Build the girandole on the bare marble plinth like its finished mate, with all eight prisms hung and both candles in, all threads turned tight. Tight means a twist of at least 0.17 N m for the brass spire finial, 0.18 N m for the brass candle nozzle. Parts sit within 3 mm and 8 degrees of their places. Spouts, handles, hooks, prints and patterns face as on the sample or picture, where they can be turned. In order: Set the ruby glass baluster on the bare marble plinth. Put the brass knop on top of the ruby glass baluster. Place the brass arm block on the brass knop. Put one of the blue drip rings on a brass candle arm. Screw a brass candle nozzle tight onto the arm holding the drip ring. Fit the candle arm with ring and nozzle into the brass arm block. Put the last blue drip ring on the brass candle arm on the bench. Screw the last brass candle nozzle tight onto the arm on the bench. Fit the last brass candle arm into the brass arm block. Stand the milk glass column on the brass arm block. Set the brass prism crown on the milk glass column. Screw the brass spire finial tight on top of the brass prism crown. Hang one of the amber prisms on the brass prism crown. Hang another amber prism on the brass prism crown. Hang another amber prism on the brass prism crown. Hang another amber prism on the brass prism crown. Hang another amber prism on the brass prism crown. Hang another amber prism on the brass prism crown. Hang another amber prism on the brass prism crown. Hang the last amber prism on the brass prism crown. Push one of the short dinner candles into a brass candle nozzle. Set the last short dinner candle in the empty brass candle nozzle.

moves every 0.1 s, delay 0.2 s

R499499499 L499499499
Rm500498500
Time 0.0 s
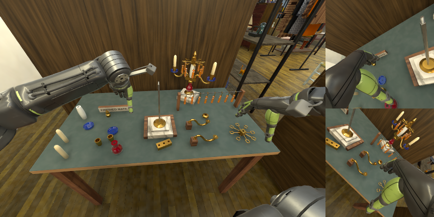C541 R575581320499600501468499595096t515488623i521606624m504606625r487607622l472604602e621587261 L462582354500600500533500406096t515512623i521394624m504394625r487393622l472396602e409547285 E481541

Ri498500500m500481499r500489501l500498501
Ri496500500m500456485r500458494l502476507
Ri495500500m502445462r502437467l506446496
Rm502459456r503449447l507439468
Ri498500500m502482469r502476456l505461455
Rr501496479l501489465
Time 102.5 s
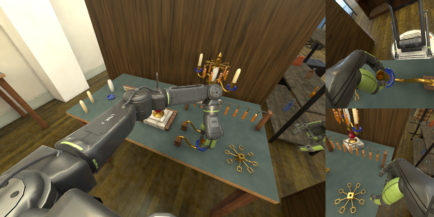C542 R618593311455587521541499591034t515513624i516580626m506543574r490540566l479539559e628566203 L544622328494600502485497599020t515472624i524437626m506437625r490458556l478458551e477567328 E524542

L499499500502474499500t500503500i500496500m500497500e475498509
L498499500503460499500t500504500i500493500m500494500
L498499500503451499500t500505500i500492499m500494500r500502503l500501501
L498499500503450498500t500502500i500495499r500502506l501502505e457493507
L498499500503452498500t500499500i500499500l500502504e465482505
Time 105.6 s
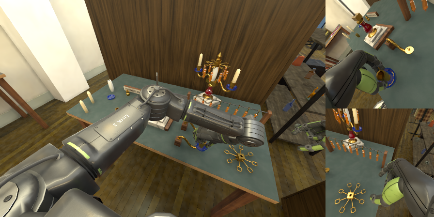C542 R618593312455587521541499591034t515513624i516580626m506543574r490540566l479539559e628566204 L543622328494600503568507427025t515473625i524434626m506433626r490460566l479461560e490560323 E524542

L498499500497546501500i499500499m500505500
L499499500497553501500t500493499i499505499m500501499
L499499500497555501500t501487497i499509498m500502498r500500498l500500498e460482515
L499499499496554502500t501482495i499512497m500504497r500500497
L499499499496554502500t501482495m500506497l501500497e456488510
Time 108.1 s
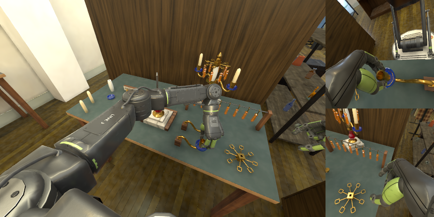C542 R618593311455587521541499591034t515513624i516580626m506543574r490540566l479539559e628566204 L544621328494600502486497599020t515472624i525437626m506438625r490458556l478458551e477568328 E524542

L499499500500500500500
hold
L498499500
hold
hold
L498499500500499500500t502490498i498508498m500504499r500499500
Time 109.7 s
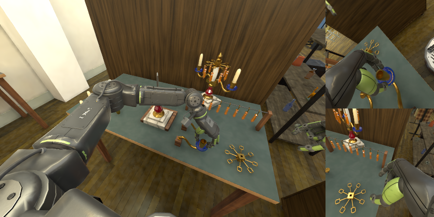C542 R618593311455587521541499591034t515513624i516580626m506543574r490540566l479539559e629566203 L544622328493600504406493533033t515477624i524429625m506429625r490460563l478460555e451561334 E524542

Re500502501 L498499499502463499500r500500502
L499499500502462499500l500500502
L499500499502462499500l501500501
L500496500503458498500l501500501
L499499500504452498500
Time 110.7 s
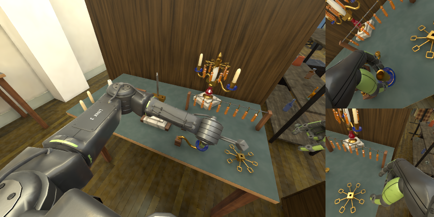C542 R618593312455587521541499591034t515513624i516580626m506543574r490540566l479539559e628566204 L543622328495600502476501403033t515477624i524429625m506429625r490460566l478461560e468566331 E524542

L498500498503445500500e550477482
L499498499504451500500e541481482
L499498499503461499500
L499498500501475499500e515504491
L498500500500490500500
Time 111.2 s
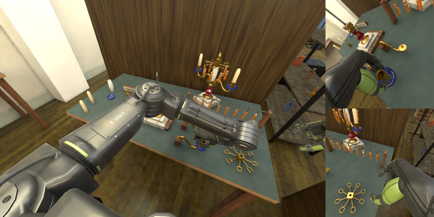C542 R618593312455587521541499591034t515513624i516580626m506543574r490540566l479539559e628566204 L543621328494600504563506422033t515477624i524429625m506429625r490460566l478461560e489560323 E524542

hold
hold
Lt500499500i499500500m499501500
Lt501484500i498508500m498508501
Li498508501m498511500
Lt501486500i499508501m499511499
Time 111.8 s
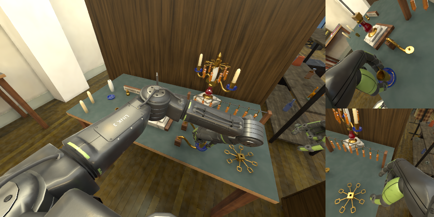C542 R618593312455587521541499591034t515513624i516580626m506543574r490540566l479539559e628566204 L543622328494600503569507428028t515474625i523431625m505431626r490460566l478461560e491561322 E524542

Lt502478496i499509499m500513496
Lt502473494i499512498m501514495
Lt502467489i499513497m501515493
Lt501467489
Lt499468490i498513497
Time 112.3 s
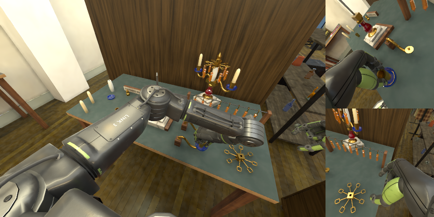C542 R618593312455587521541499591034t515513624i516580626m506543574r490540566l479539559e628566204 L543622328494600503569506428018t516470627i523433628m504440626r490460566l478461560e491561322 E524542

Lt498468489
hold
hold
L497500501500509500500
L497500501499520501500e490498506
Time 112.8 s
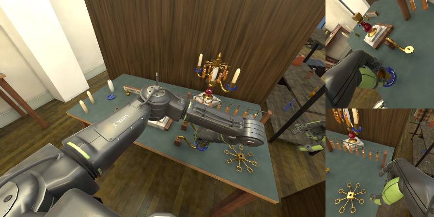C542 R618593312455587521541499591034t515513624i516580626m506543574r490540566l479539559e628566204 L543622328494600503569506428017t514469627i522433628m503441625r490460566l478461560e491561322 E524542

L497500501498530501500e482499510
L497500501498537501500
L497500501498541501500
L498500501497542502500
L498500501497542502500e470487511
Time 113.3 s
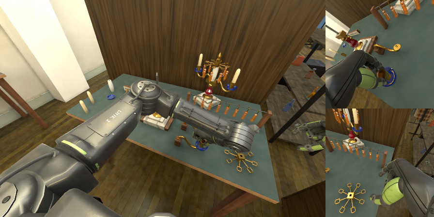C542 R618593312455587521541499591034t515513624i516580626m506543574r490540566l479539559e628566204 L543622328495600503520504402017t514469627i522433628m503441625r490460566l478461560e481558328 E524542

L498500500498542501500
L498500500498542501500
L499500500497542501500e465491507
L499500500497542501500
L499500499497542501500
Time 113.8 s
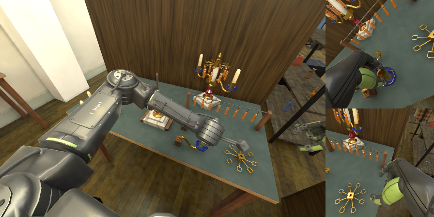C542 R618593312455587521541499591034t515513624i516580626m506543574r490540566l479539559e628566204 L543622328494600503445499416017t513469627i522433628m503440626r490460566l478461560e463552333 E524542

L499500499497542501500e473494502
L499500499497541501500
L499500499498537500500
L499500499498534500500
L500499500498532500500
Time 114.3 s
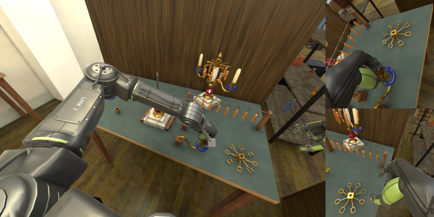C542 R618593311455587521541499591034t515513624i516580626m506543574r490540566l479539559e629566204 L544622328493600502403494477017t513469627i522433628m503440626r490460566l478461560e451549334 E524542

L500499500498532500500
L500499499499532500500e502529502
L500500499498534500500e506539500
L499501498497538501500
L499501498498541501500
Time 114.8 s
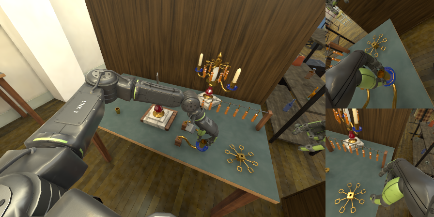C542 R619593311455587521541499591034t515513624i516580626m506543574r490540566l479539559e629566204 L544621329494600503407494536017t512469627i522433628m503440626r490460566l478461560e452558334 E524542

L499501498498543501500
L499501497497543502500
L499500497497542502500
L498500497498537502500e540499490
L498501498499529501500
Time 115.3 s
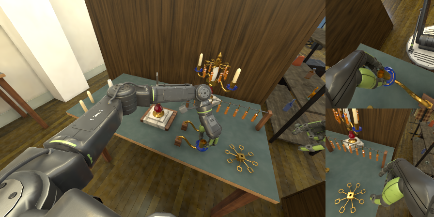C542 R618593311455587521541499591034t515513624i516580626m506543574r490540566l479539559e628566203 L544621328495600502458496591017t514469627i522433628m503441625r490460566l478461560e469566331 E524542

L497501498499518501500
L496501499500508501500
Lt504501498
Lt504506499
Lt505509499
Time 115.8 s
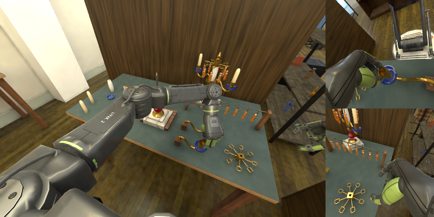C542 R618593312455587521541499591034t515513624i516580626m506543574r490540566l479539559e628566204 L544621327495600502486498599004t508460624i522431628m504449621r490460566l478461560e477565329 E524542

Lt507500498
Lt510493498m500499500
Lt503494500i500505499m500499501
L494500502501498502500t499499501i500501500
L495500502501492502500t499502501i500498500m500498501
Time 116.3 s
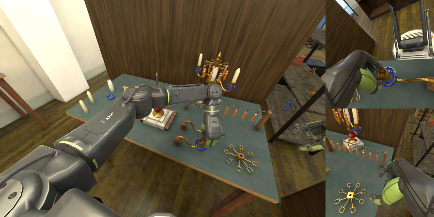C542 R618593312455587521541499591034t515513624i516580626m506543574r490540566l479539559e628566204 L544621327495600502486498599007t510467623i521436627m505454619r490460566l478461560e477565329 E524542

L495500502502482501500t500505500i499497499m500496500
L495501501503470500500t501510500i499492499m499487502
L496500501504458500500t504510500i501493498m500480504e457496510
L496499500503452499500t505506500i502496497m500478504e454492509
L497498500503450498500i503501498m501481503e459486507
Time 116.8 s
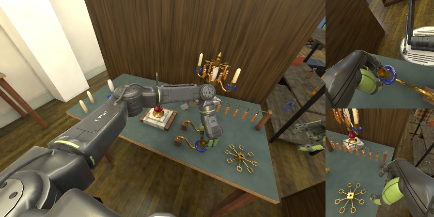C542 R618593311455587521541499591034t515513624i516580626m506543574r490540566l479539559e628566203 L544622328494600503446494584026t510475624i521427627m504440622r490460566l478461560e465565332 E524542

L498499499503452499500i502503500m502495502e467479504
R500498499 L499498499503459498500t501500501m502503501
L499498499502464498500e490476501
Re500500501 L499499499501466499500i500501500
L499499499502466499500e497499500
